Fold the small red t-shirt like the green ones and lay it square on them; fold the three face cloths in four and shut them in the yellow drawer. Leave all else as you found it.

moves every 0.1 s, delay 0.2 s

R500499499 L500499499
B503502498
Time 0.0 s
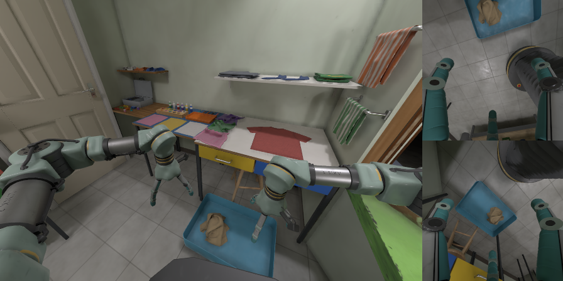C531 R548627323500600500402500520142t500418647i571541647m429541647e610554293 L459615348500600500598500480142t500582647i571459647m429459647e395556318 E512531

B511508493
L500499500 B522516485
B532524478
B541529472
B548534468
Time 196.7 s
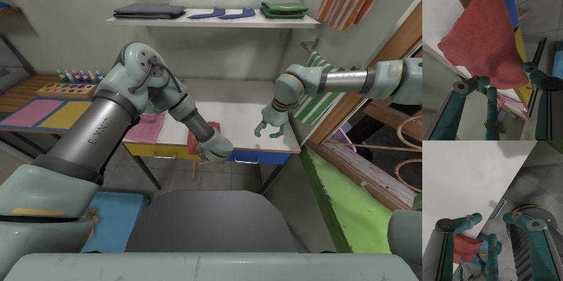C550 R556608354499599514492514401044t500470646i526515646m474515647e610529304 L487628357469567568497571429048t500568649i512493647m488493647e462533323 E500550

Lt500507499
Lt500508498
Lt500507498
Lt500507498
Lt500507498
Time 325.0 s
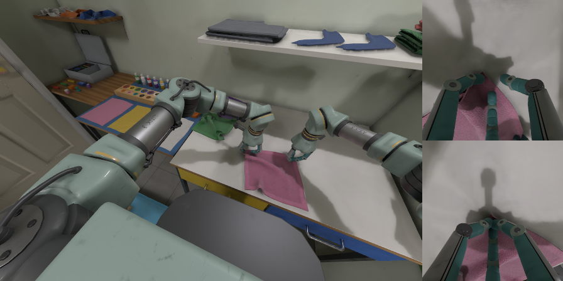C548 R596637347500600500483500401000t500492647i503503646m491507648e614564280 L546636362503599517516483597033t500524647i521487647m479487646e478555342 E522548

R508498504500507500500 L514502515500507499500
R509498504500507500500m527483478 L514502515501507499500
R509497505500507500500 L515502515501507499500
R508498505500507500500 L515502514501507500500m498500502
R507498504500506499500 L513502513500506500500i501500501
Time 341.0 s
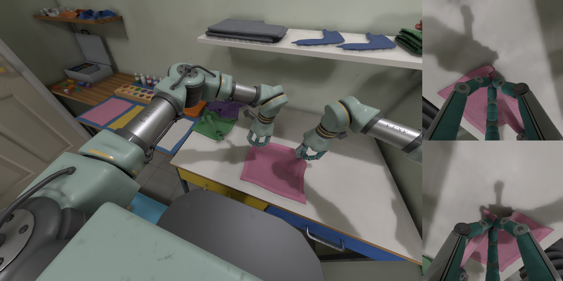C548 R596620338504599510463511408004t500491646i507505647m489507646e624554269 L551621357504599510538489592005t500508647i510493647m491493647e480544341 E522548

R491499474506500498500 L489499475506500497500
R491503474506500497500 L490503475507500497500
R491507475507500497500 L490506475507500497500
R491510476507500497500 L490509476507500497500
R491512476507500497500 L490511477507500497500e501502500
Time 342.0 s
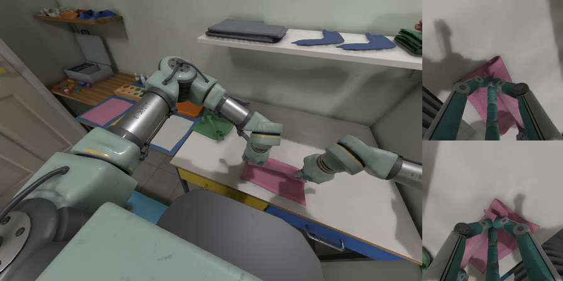C548 R589625318512595530465533412004t500491646i507505646m489507645e634559254 L544625336513594530536467587004t500508647i510493647m491494647e476542342 E522548

R496507492 L496506492502500499500
R498503495 L497503495
hold
hold
L498499500
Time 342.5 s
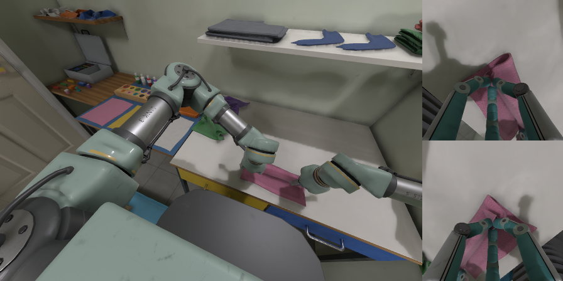C548 R588630314514593534465537414004t500491646i507505646m489507645e634563251 L542630332514593535535463586004t500508647i510493647m491494647e478545342 E522548

hold
R499499499
R498500497499501500500 L498500498499500501500
R497501495497501501500 L497501497497501502500
R496502492495501502500 L497502495495501502500
R495502491494501503500 L496502494494501503500
R494503489493502503500 L496502493493501503500
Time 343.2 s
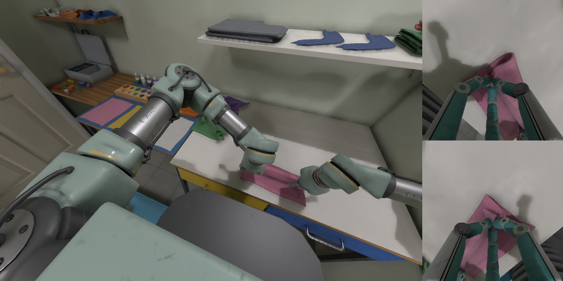C548 R587631312513594532464535413004t500491646i507505646m489507645e634563251 L542631331513594532536465587004t500508647i510493647m491494647e478546342 E522548

R494503488492502504500 L496502493492502504500
R494503488492502504500 L496503493492502504500
R495503489492502504500 L496504493492502504500
R495503490493502503500 L496503493493502503500
R496502491494501502500 L497502494494501502500
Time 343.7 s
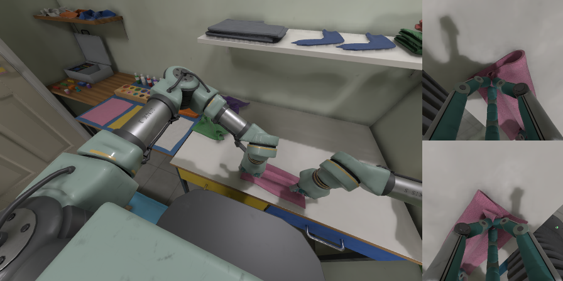C548 R585632308509597522461524411004t500491646i507505646m489507645e634564252 L541632328509597522539476589004t500508647i510493647m491494647e477547342 E522548

R496501493495501502500 L497501496496501502500
R497501495 L497501497497501502500
R498500497498501501500
hold
hold
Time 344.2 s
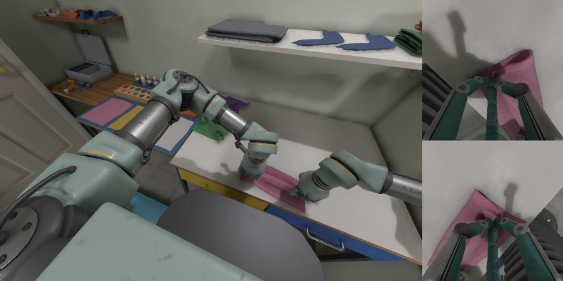C548 R584634304505599514458515410004t500492646i507505646m489507645e634564252 L540634326505599513542486590004t500508647i510493647m491494647e476549343 E522548

R498499497498500500500t500521487i476485480m524486483 L497499498498500500500m526516480
R498500495497500501500t500512492i485490487m516490489 L496499497497500501500t500487491i482511487m518511487
R497500494496500502500t500494498i503500496m500499497 L495500496496500502500t500506497i500501496m500501496
R498499494496500502500t500482500i516508500m489506501 L495499495496500502500t500517499i513494500m487493500
R498499494496500501500t500480501i518510501m486508502 L495499495496500502500t500520500i516492501m485491500
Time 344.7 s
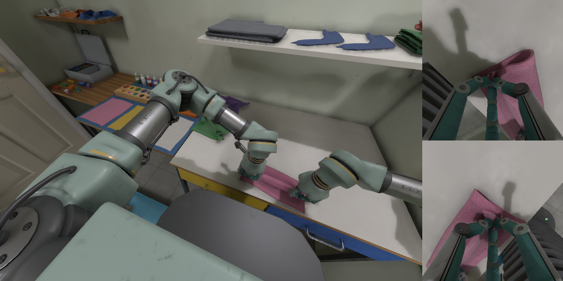C548 R583634303504599511458512410005t500491646i507505646m489507645e634565252 L539634325505599511542488590005t500508647i510493647m490494647e476550343 E522548

R497498494496500501500t500483501i517510502m486509502 L495498495496500501500t500518501i516491502m483490502
R496499494496500501500t500494500i508505501m493504501 L496499495496500501500t500507501i507496501m492496501
R496498495496500502500i502501500m498501500 L496499495496500501500t500501500m498499500
R497499495496500502500t500502500 L496499494496500502500
R497498495496500502500m501499500 L496498495496500502500
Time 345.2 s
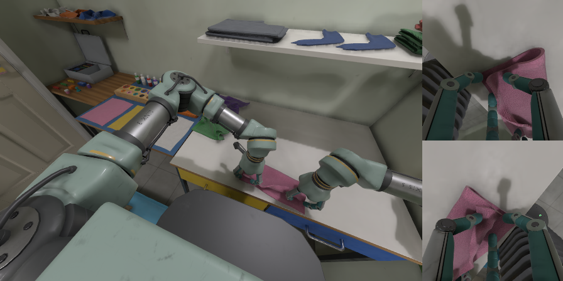C548 R583634300502600505457505410043t500470646i525515646m475515646e634564252 L537634323502600504543495590042t500530647i525486647m475485647e474550343 E522548

R498499496497500501500 L497498496
Rm501500500
L498499499
hold
R499498499
hold
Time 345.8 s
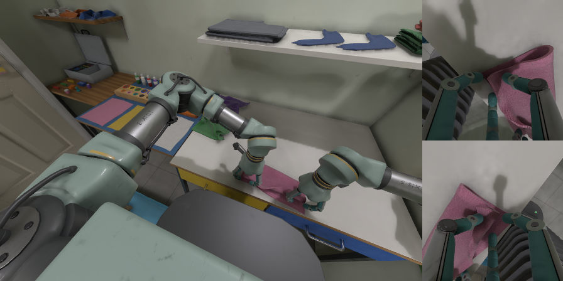C548 R582634299500600500457500409040t500472646i525514646m476514646e633564253 L536634321500600500543500590041t500528647i525486647m475486646e474551343 E522548

L499499499
R497499496 L498499497
R496500492 L496499494
R494500488 L494500490
R493500485 L493500487
R492500484 L493500486
R492500483 L493500487
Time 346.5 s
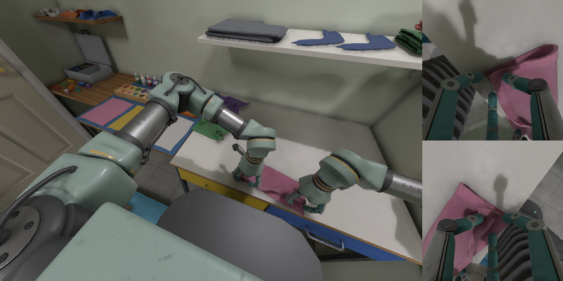C548 R581635297500600500457500410040t500472646i525514646m476514646e634565252 L535635319500600500543500590041t500528647i525486647m475486646e474551343 E522548

R492500483 L493500487
R492500483 L493500488
R492500484t500500501 L494499488
R492499484 L494499488
R493499484 L493498488
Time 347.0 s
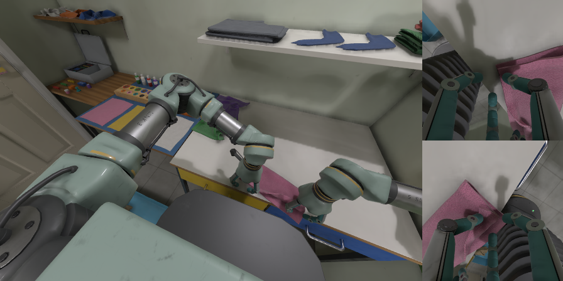C548 R578635289500600500457500409040t500472646i525514646m476514646e635566250 L533635314500600500543500590041t500528647i525486647m475486646e474552343 E522548

R493497485 L493497489
R495493488 L494493491e501495500
R497489491e501498498 L495489493e500491500
R499485495e501490500 L496485494
R499483496e502488500 L496484495
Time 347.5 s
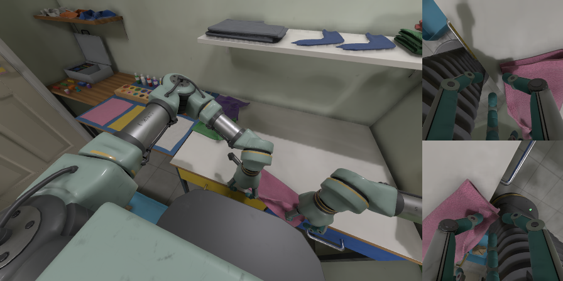C548 R575635283500600500457500410040t500472647i525514646m476514646e635567248 L530634309500600500543500591041t500528647i525486647m475486646e474552343 E522548

R499483497e501487501 L496484496
R499486497 L496487497
R500490498 L497489498
R500492499 L498492498
R499495499
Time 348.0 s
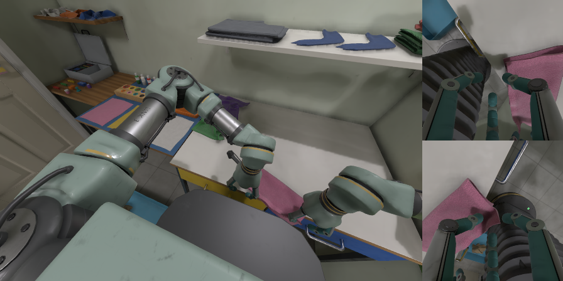C548 R575628281500600500457500409040t500472647i525514646m476514646e636562247 L529628307500600500543500590041t500528647i525486647m475486646e473547343 E522548

hold
hold
hold
hold
hold
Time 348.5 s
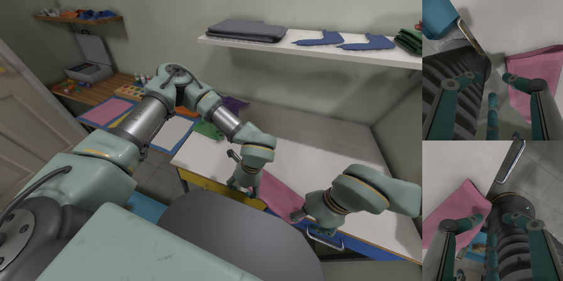C548 R575626281500600500457500410040t500472647i525514646m476514646e636561247 L529626307500600500543500590041t500528647i525486647m475486646e473545343 E522548

hold
hold
hold
hold
hold
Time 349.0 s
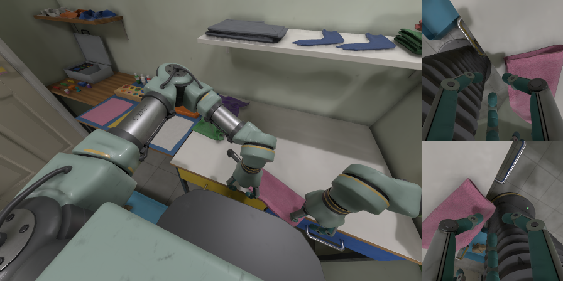C548 R575626281500600500457500410040t500472647i525514646m476514646e636561247 L529626307500600500543500590041t500528647i525486647m475486646e473545343 E522548

hold
hold
hold
hold
R501499502501501499500 L502499503501501499500
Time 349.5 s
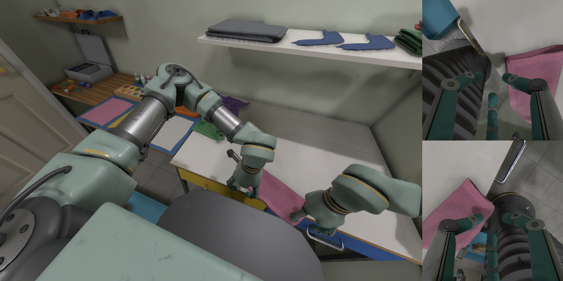C548 R575626281500600500457500409040t500472647i525514646m476514646e636561247 L529626307500600500543500590041t500528647i525486647m475486646e473545343 E522548

R502500505501503499500 L507500507501503499500
R505500509502506498500 L512500512502506498500
R506500512503507498500 L516500515503507498500
R507500514504508497500 L518500517504508497500
R507500514504508497500 L518501518504508497500
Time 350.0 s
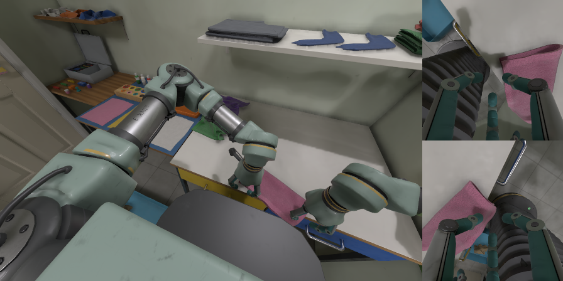C548 R576627282501600501456501410040t500472647i525514646m476514646e636561247 L530627308501600501545499590041t500528647i525486647m475486646e474545343 E522548

R507501513503508498500 L518501518503508497500
R507501513503508498500 L517501518503508498500
R507501513503508498500 L518501518504508498500
R507500514504508497500 L518501518504508497500
R508500514504509497500 L518500517504508497500
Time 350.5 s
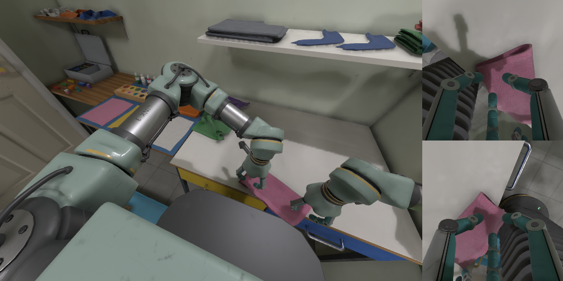C548 R580628289505600506444508418040t500472647i525514646m476514646e636562248 L540628317505600506556492582041t500528647i525486647m475486646e477544342 E522548

R507500513504508497500 L517500517503508497500
R506502513504508497500 L517502517503508497500
R506504512503508498500 L517504516503508497500
R505508511502506498500 L515508514503506498500
R504512509 L513512511
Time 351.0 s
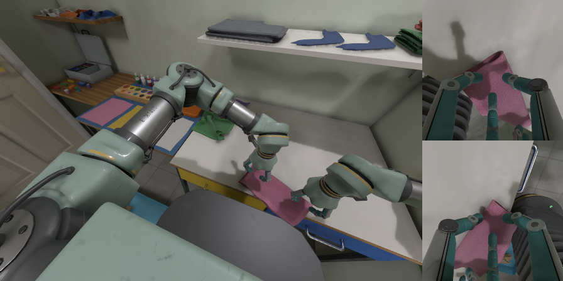C548 R584628296510599511434515426040t500472647i525514646m476514646e635563250 L548628326510599510566486574041t500528647i525486647m475486646e480545341 E522548

R502515506501501499500 L510515508
R501514504 L508515506
R500511502 L505511504
R499508502 L503507503
R499504501 L501504501
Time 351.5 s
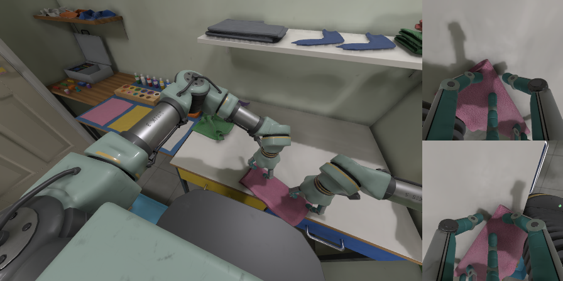C548 R586634300512598512430517431040t500472647i525514646m476514646e634566251 L555634331512599512570483570041t500528647i525486647m475486646e484549340 E522548

Ri500500501 L500503500
hold
Rm498500501 Lm500501501
hold
hold
R501501504500499500500 L499502502500499500500m499500501
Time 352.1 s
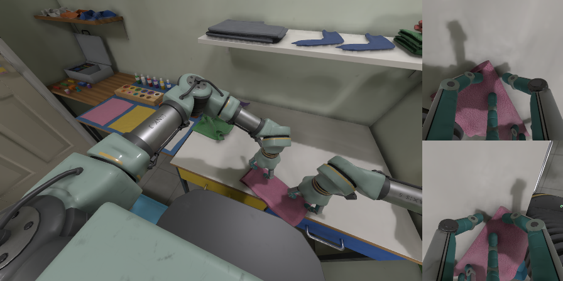C548 R587636301512598512430517431039t500472647i524514646m477514646e634567251 L556636332512599512570483570040t500528647i524486646m476486646e486551340 E522548

R503501508500497500500m497500501 L499502504500498500500
R505502513500495500500i500501501 L500502507500496499500
R506502516501494500500 L500502509500494499500
R507501519501494500500m497500501 L499502510500493500500
R508501519501494500500i501500501m497500501 L499502511501493500500
R508501520500493499500m497500502 L499502511501493500500i503500501m499500501
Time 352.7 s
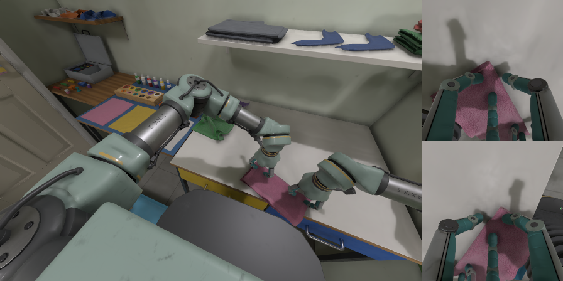C548 R588636305511599512434517427039t500472647i523515646m476514646e634567252 L556636334512599512567483573039t500528647i523486646m476486647e485551340 E522548

R508502519500493499500 L499502511501493500500
R507502519501493499500i502499501 L499502511500493500500
R507502519501493500500 L499502510500493500500i504499501
R507502519501493500500 L500502511500493500500
R507502519500493500500 L500502511501493500500
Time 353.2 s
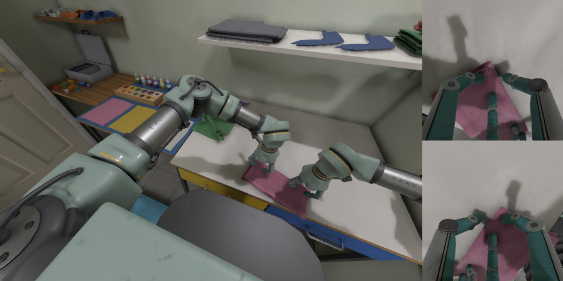C548 R592636313510599514442517421040t500472647i523515646m476514647e633566255 L557636339510599514559483579039t500528647i523487646m476486647e486552340 E522548

R507502519500494500500 L501502511501493500500i504499502m499500500
R507502520500494499500i502500502 L501502511501493500500
R507502520501493499500 L501502511500493500500
R507502519501493499500i503500501 L500503511500493500500
R507502519500493500500 L500503511500493500500
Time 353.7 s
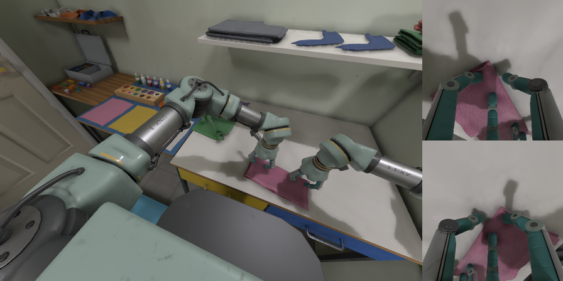C548 R595636321508599514449517416039t500472647i523514646m476514647e631565258 L557636343509599515551483584040t500528647i524486646m476486647e486553340 E522548

R506502519500493500500m498500500 L501503511501493500500
R506502518500494500500 L501502510501494500500
R505502515501495500500 L501502508500495499500
R504502511501496499500 L500503506500496499500i502500501
R502502507 L499503505
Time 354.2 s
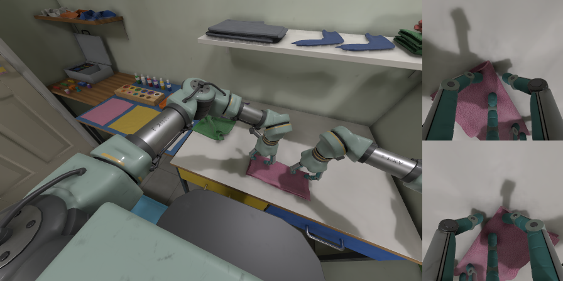C548 R598636330507599515459517410040t500472647i524514647m475514647e629565262 L558636348507599516541483590041t500528647i525486647m476486646e488553339 E522548

R501502504 L499503503501498500500
R500502502500499500500
Rm499500501
Li502500501
hold
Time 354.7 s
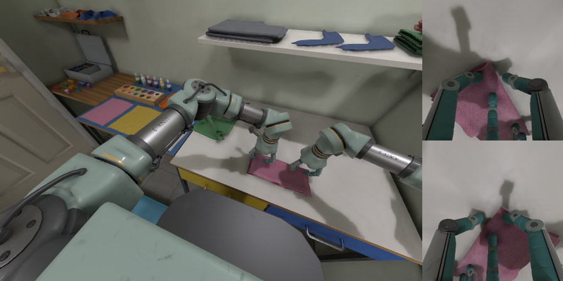C548 R599636334507598516463517409040t500472647i524514647m475514647e628565264 L559636350506599516537483591041t500528647i524486647m476486646e489554339 E522548

R500501500 L499501501
R500496499m499501500 L498496501m499501501
R499490499e501490501 L497490501
R498482499e501486502 L494482502
R495477500500499500500e500486503 L491477502
R490479500499493500500i499500500m501500500 L486477503499500500500i499500499m501500499
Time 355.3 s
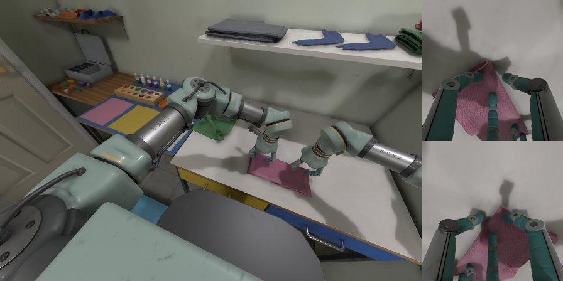C548 R599634333507599516463517409041t500472647i525514647m475514647e628563263 L558634350506599516537483591042t500528647i525486647m475486647e488553338 E522548

R485484501497486500500i498500499 L482481504497500501500
R482490502496481500500 L479486506496500502500
R480494502495480500500 L477490508496500502500i499500500m500499500
R478497502495480500500 L477492508496500501500
R478496502496480499500 L476491508496500501500
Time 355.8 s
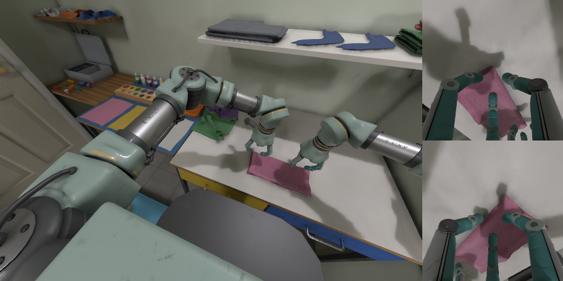C548 R594627334504599513480514403040t500472647i524514647m476515647e627558266 L551626352505599513537486592040t500528647i525486647m476487646e482546341 E522548

R478496503496479499500 L476490508496500501500
R478496502496479500500 L476490508496500502500
R478496503496480500500 L476491508496500502500
R478496502496480500500 L476492508496500502500
R479497502495480500500 L476492507496500502500
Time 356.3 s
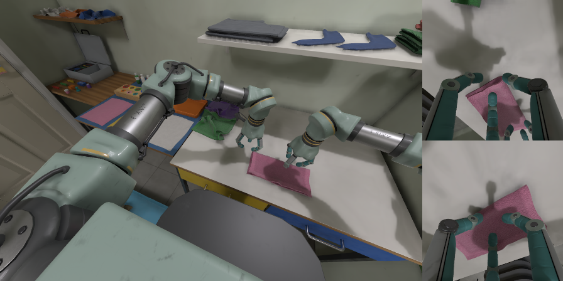C548 R584626335501600507512507401040t500472647i524514647m476514647e622555272 L541622356503600507537493593040t500528647i524486647m476486647e473544343 E522548

R478497502495480500500 L476491507496500502500
R478498503497479500500 L476492507497500501500
R478499502498479500500 L476492508498500501500
R478502502499479500500 L476493508
R477503501499480500500 L476493507
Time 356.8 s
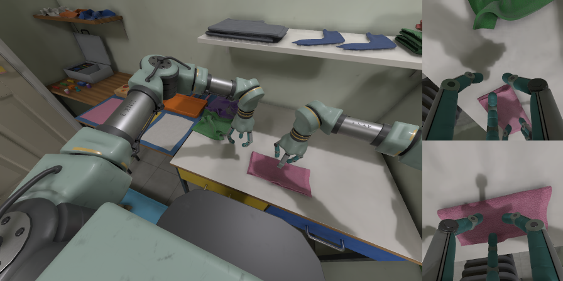C548 R574625336500600501543501410040t500472647i524514647m476514647e616552279 L530619359501600501537499593040t500528647i524486647m476486647e464541344 E522548

R477504502500480500500 L476494507
R477505501500479500500 L476494507
R478505502500479500500 L476494507
R478505501500479500500 L476494507
R478504502500479500500 L477494508
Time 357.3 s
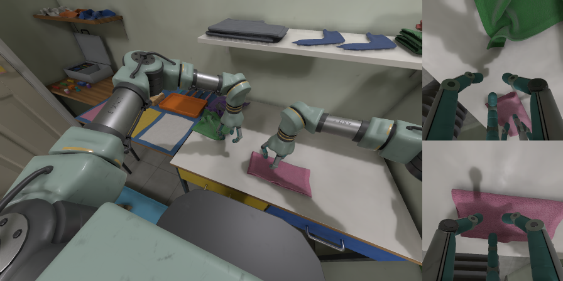C548 R564628337500600500570500429040t500472647i524514647m476514647e610552285 L519617363500600500537500593040t500528647i524486647m476486647e454539345 E522548

R478505501500480500500 L477494507
R480507502501480500500 L478494506
R483510501501482500500 L480495505
R488513500500488500500 L485496504
R493514499 L490497503
